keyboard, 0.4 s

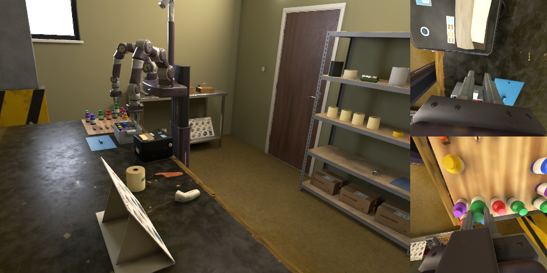R -765 588 2411, -1 100 0, -88 -1 -48, 25. L -433 540 1731, 0 100 0, -88 0 -48, 22. Base. Camera 1622, 2 33 94, 100 -5 0

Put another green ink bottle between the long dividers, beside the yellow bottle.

R> d29 r38 s60 x25 L> d1
